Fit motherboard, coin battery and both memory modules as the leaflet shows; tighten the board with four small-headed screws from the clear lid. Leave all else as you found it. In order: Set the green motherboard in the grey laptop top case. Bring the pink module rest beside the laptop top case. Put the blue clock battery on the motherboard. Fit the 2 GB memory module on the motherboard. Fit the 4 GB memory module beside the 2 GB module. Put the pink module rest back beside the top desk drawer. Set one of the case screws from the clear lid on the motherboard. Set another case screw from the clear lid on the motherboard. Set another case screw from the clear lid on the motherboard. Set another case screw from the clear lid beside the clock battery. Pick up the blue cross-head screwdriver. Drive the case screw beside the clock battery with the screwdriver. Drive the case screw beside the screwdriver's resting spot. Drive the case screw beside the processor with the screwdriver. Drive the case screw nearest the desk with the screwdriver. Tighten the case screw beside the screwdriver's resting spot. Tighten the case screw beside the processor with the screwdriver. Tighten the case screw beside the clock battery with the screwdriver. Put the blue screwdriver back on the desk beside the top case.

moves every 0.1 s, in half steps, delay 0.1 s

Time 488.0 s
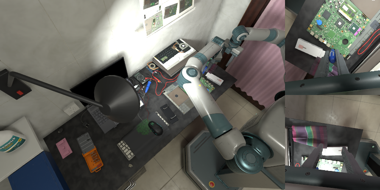C562 R640750443500600500563500423061e723701444 L606757432499600500402499518019e553681366

hold
L499502496500502500500
hold
hold
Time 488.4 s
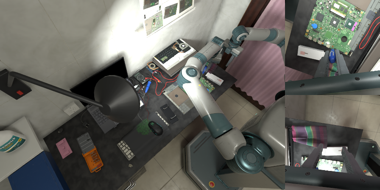C562 R640750443500600500563500423061e723700444 L605757432500600500405500532019e553681366

L500498498
L500494498500492500500
L502492498500454500500
L502492498500410502500
L504494497500380502500e508490501
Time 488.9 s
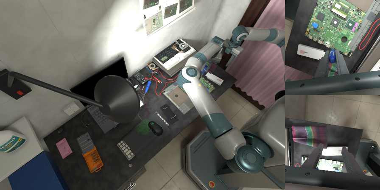C562 R640750444500600500563500423061e723700444 L605757432500600500403500524019e553681366

L504496499502370500500
L502498500502366500500
L500498500500366500500e506494501
L500498500500366500500
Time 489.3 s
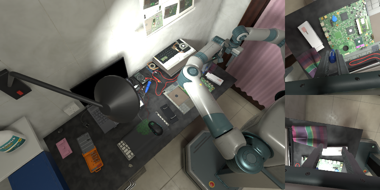C562 R640750443500600500563500423061e723701444 L606757432500600500414500449019e553679366

L500498500500366500500
L500498500500366500500e509492503
L498498500500366500500
L498496500500366502500
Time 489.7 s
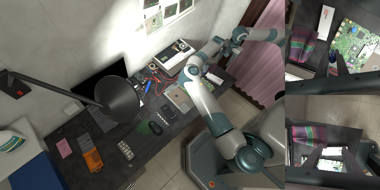C562 R640750443500600500563500423061e723701444 L606757433500600500481500402019e554678366

L498498500500366500500e509490503
L498498498500366500500
L496498499500366500500
L495496497500366500500e506488501
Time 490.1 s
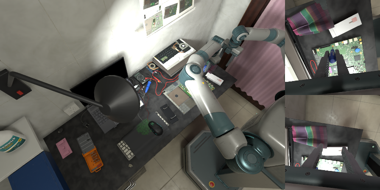C562 R640750443500600500563500423061e723700444 L606757434500600500560500420019e555675366

L495496497500366500500
L495496497500368500500e506486501
L497498494500368500500
L497498494500366500500e508480501
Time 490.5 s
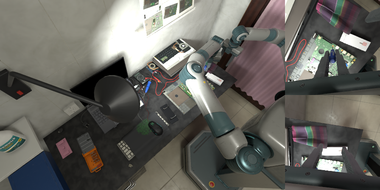C562 R640750443500600500563500423061e723701444 L605757433500600500600500491019e555673366

L499500494500366500500
L499496494500366500500
L499496494500366500500e510480500
L499496494502366500500
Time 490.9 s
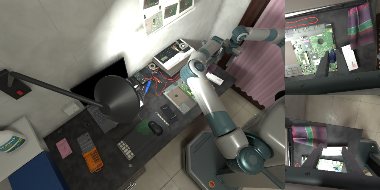C562 R640750443500600500563500423061e723700444 L605757433500600500574500568019e556669366

L501498494502366500500
L501498494500366500500e516478501
L501498494500374500500
L501496496500414500500
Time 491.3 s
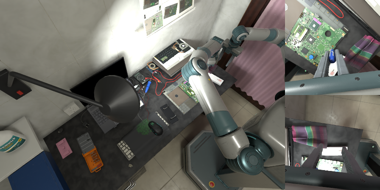C562 R640750443500600500563500423061e723700444 L605757432500600500499500600019e557664365

L501498496500458500500
hold
hold
hold
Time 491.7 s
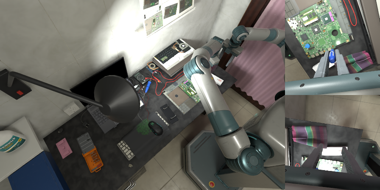C562 R640750443500600500563500423061e723701444 L605757432500600500461500592019e559662365

hold
L502498498
hold
hold
L500498498
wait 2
L499496496
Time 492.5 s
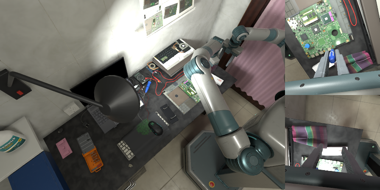C562 R640750443500600500563500423061e723701444 L605757432500600500462500592019e559662365

L499494496
hold
hold
L498500498
hold
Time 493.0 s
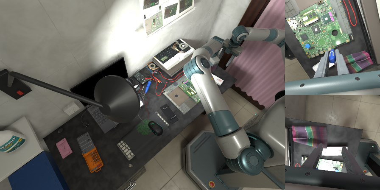C562 R640750443500600500563500423061e723701444 L605756432500600500462500592019e559662365

hold
L499500496
hold
hold
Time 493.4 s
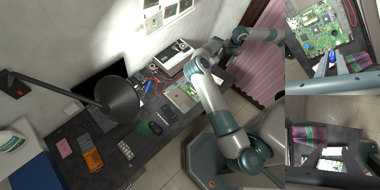C562 R640750443500600500563500423061e723701444 L605757432500600500462500592019e559662365

hold
L502500498
hold
hold
L499500496
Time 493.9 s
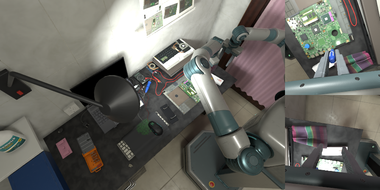C562 R640750443500600500563500423061e723701444 L605757432500600500462500592019e559662365

hold
hold
hold
L500502498500506502500
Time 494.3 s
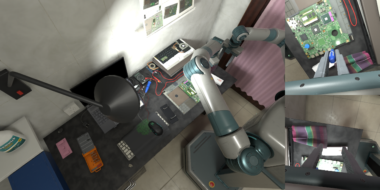C562 R640750443500600500563500423061e723701444 L605757432500600500462500592019e559662365

L500502498500546502500
L500504498500592500500e478558504
L498502500500624500500e462602502
L498502500500634498500e464614502
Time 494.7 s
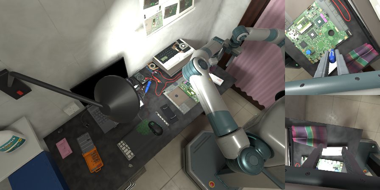C562 R640750443500600500563500423061e723701444 L605757432499600500495499600019e558665366

L496502501500636498500
L498502502500636500500
L500502502500636500500
L502502502500636500500
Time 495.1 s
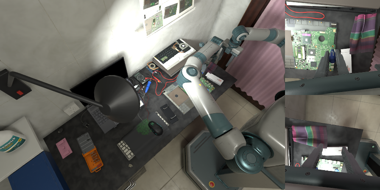C562 R640750443500600500563500423061e723700444 L605757433501600500572499570019e552679366

L502502500500636500500e507514503
L502502500502638500500
L502502500502638500500
L502502500502638500500e504510501
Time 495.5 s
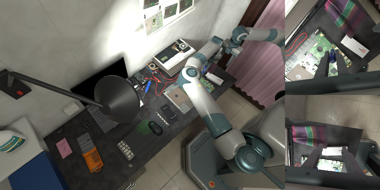C562 R640750443500600500563500423061e723700444 L605757433501600500600499492019e553682366

L504502497500636500500
L504502497502636500500
L504502497502638500500e507504503
L503502495502638500500
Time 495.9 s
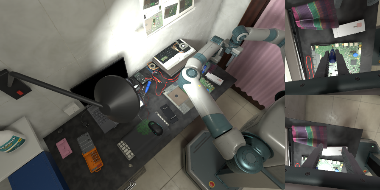C562 R640750443500600500563500423061e723701444 L606757433501600499560499420019e554683366

L503502495502638500500
L503502495502636500500
L501502496500636500500e504510501
L501502496500636500500
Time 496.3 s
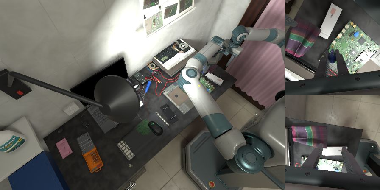C562 R640750443500600500563500423061e723700444 L606757433500600499480499402019e554684366

L499502494502638498500e498506500
L499502494502638498500
L497502494502636498500
L499502496500636500500e500506498
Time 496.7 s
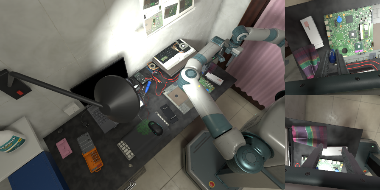C562 R640750443500600500563500423061e723700444 L606757432500600499413499451019e553684366

L497502496500634500500
L499502496500600500500
hold
L499502496500518500500
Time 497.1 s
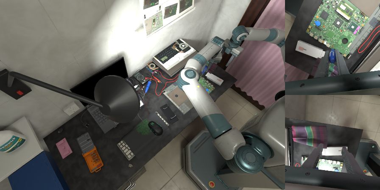C562 R640750443500600500563500423061e723700444 L606757432499600500402499521019e553685366

hold
hold
L502500498500452500500e507498503
L502498498500404500500
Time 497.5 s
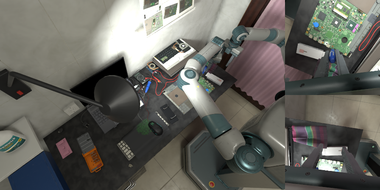C562 R640750443500600500563500423061e723700444 L605757432499600500403499523019e552685366

L502498500500372500500
L502498500502366500500e507498503
L502498500502366500500
L502498500502364500500
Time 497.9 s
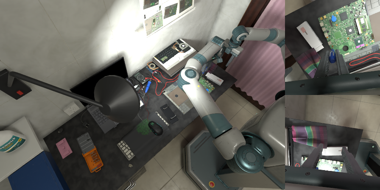C562 R640750443500600500563500423061e723700444 L606757432500600499414499450019e553685366

L502498502500364500500e509496503
L500498502500364500500
L500498502500364500500
L498498500502364500500
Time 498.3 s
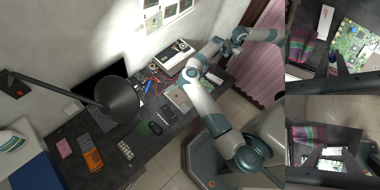C562 R640750443500600500563500423061e723701444 L606757433500600499481499402019e554684366

L498498500502364500500e500498500
L498498498500364500500
L498498498500364500500
L498498498500364502500e507496503
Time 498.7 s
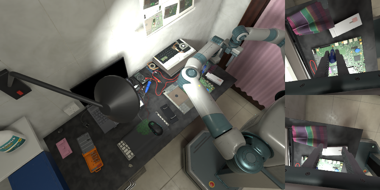C562 R640750443500600500563500423061e723700444 L606757433501600500561499421019e553683366

L496498499500364500500
L495498497500364500500e502494502
L495498497500364500500
L497498494500364502500e504490501
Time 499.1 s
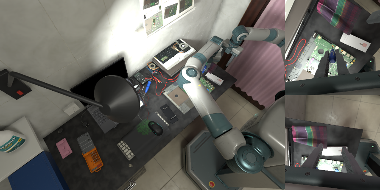C562 R640750443500600500563500423061e723700444 L605757434501600500600499494019e553682366

L497498494500364502500
L497498494500364502500
L497498494500364500500e500492498
L497498494502364500500
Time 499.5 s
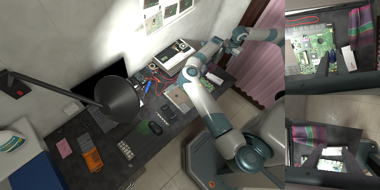C562 R640750443500600500563500423061e723700444 L605757433500600500571500571019e553681366

L499498492500364502500
L501498494500366502500e509488503
L501498494500372502500
L499500494500440500500
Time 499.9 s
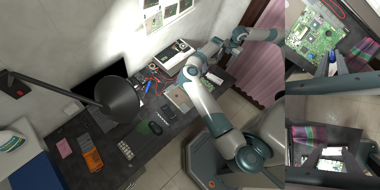C562 R640750444500600500563500423061e723700444 L605757433500600500494500600019e552679365

L499502496500530500500
L498502498500602500500e505518505
L498502500498630500500
L498502500498636500500e507512503
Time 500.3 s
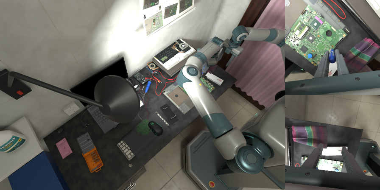C562 R640750443500600500563500423061e723700444 L605757433500600501512499599019e552678365

L500502500500638500500
L500502500500638500500
L500502500500638500500
L502502500500638500500e509510505
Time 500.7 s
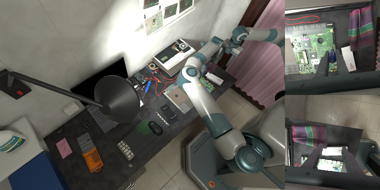C562 R640750443500600500563500423061e723701444 L605758433501600500582499557019e552680366

L502502500500638500500
L502502498500638502500
L502502498500638502500
L504502497500638500500e506510501
